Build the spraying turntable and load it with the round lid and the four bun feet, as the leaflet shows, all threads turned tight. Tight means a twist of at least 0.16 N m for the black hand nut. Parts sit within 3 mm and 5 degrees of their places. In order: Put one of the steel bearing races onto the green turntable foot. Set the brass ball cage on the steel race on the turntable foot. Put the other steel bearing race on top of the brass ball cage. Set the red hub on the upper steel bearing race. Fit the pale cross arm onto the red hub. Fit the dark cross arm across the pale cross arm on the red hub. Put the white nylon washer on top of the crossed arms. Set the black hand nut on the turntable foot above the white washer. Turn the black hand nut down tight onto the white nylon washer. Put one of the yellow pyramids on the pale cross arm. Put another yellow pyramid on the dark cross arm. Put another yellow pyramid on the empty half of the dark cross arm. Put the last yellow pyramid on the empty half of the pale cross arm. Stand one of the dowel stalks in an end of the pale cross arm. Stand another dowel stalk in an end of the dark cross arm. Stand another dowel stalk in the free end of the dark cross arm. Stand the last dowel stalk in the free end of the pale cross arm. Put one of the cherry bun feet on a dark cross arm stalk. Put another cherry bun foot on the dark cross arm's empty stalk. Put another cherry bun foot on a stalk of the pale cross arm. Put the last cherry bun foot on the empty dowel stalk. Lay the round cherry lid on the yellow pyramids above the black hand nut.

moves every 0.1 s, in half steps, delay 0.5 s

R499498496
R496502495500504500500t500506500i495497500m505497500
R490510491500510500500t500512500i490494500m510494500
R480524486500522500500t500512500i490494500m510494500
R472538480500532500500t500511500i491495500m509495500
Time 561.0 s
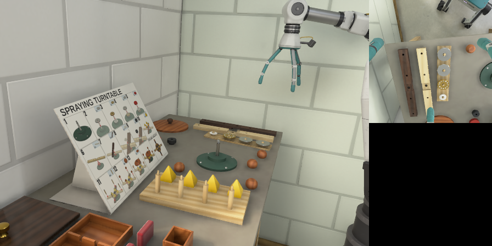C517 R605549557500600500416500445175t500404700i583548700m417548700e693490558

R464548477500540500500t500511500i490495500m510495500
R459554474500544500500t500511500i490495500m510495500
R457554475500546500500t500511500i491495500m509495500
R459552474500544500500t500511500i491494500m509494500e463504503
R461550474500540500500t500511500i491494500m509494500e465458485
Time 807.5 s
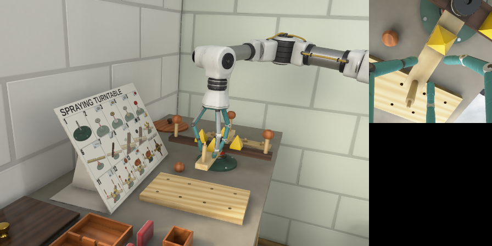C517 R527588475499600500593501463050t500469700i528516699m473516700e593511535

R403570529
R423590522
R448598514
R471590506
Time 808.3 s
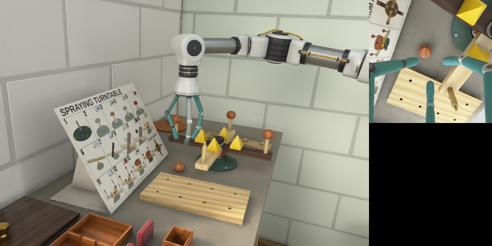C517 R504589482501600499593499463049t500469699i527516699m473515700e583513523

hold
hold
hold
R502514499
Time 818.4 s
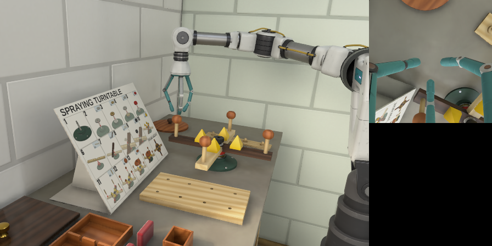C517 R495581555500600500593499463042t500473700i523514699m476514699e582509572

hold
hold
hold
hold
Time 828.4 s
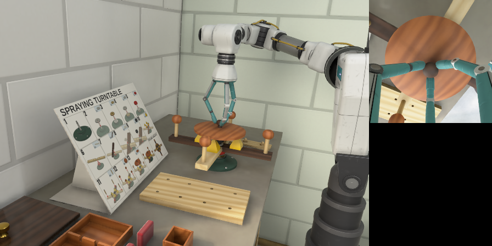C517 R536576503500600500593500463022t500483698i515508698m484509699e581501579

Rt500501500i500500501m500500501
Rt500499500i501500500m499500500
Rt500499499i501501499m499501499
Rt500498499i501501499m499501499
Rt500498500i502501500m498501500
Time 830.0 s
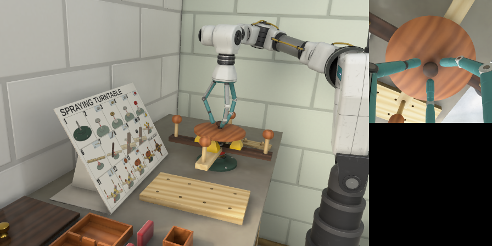C517 R536577503500600500593500463040t500474699i523513699m477513699e581501579

R523424552t500486500i512507500m488507500
R532418578t500484500i514508500m486508500
R539416592t500484500i515508500m486508500
R543416599
R544416602
R543420599
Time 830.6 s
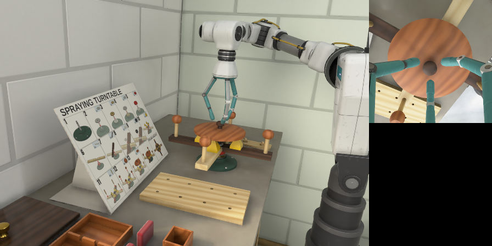C517 R537571506500600500593501463052t500467699i528516699m472516700e585499582

R539424592e591494532
R531438573
R524452555
R516470532
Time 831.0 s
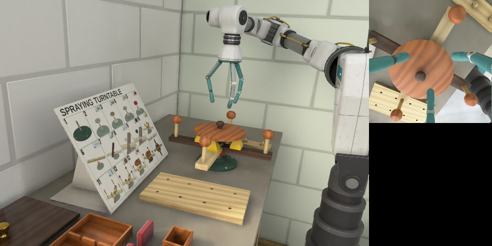C517 R543558520499600500593501463088t500449699i544525699m457525700e601497589

hold
hold
hold
hold
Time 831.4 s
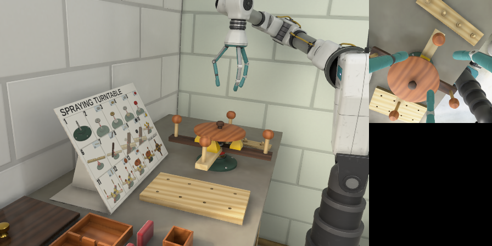C517 R549546535499600500593501463089t500449699i545525699m456525700e613496593

hold
hold
hold
hold
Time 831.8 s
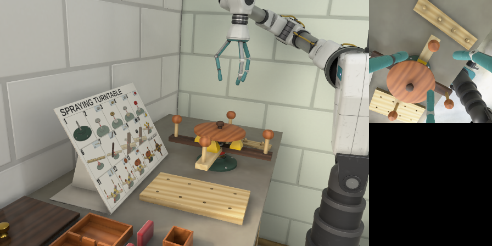C517 R550544538500600500593500463089t500449699i545525699m456525700e614496594

hold
hold
hold
hold
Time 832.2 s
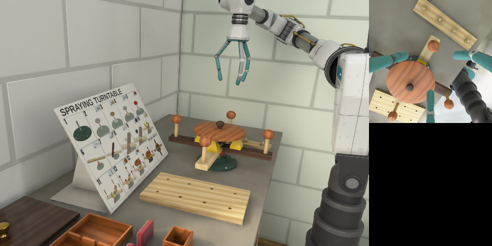C517 R550544538500600500593500463089t500449699i545525699m456525700e614496594

hold
hold
hold
hold
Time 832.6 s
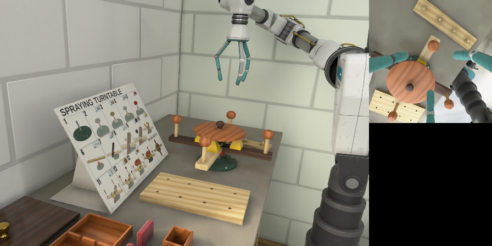C517 R550544538500600500593500463089t500449699i545525699m456525700e614496594

done
